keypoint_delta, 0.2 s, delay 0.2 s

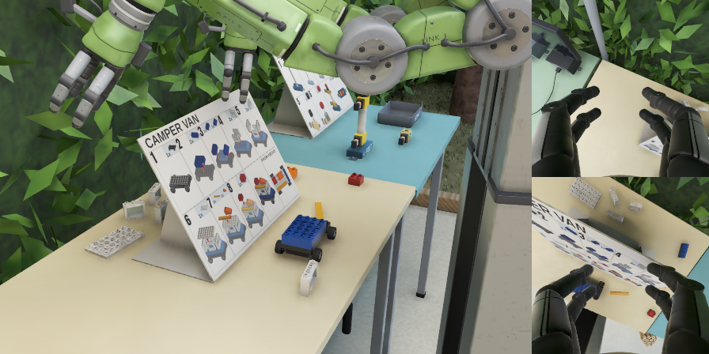R -66 334 1221, -14 99 -1, -4 0 100, 76, tips 18 -46 147, 18 46 147, -18 46 147, -18 -46 147. L -278 251 837, -57 82 2, 4 0 100, 59, tips 18 38 147, 18 -37 147, -18 -37 147, -18 38 147. Base. Camera 629, 0 40 92, 100 0 0

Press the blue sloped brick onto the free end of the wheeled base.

R457481568466499509528500511t500500500i500500500m500500500r500500500 L500500500500501504499501495t500500500i500500500m500500500r500500500 B500500500
